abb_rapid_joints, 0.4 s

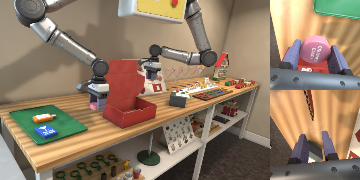R joints -18 32 -57 134 1 -97 -44, 103 -120 1054, 0 0 -100, 96 29 0, 30. L joints -21 60 -88 118 -22 -60 27, -95 287 974, 0 1 -100, 96 29 0, 57. Torso joints 759. Base. Camera -892 542 1281, 84 -47 -26, -46 -88 11
T_ROB_R: MoveAbsJ [-18.4,31.9,-56.8,133.5,0.8,-97.2,-44.2], vmax, fine, tool0;
T_ROB_R: g_MoveTo 29.8;
T_ROB_L: MoveAbsJ [-20.6,60.2,-88.1,118.1,-22.1,-59.9,27.5], vmax, fine, tool0;
T_ROB_L: g_MoveTo 56.9;
Set_torso [759.1];
Set_base [0.0,0.0,0.0];

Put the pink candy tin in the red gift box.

T_ROB_R: MoveAbsJ [-18.4,31.9,-56.9,133.4,0.8,-97.0,-44.2], vmax, fine, tool0;
T_ROB_L: MoveAbsJ [-17.0,47.9,-88.1,119.3,-16.4,-72.1,20.6], vmax, fine, tool0;
T_ROB_L: g_MoveTo 54.5;
Set_base [0.0,0.1,0.0];
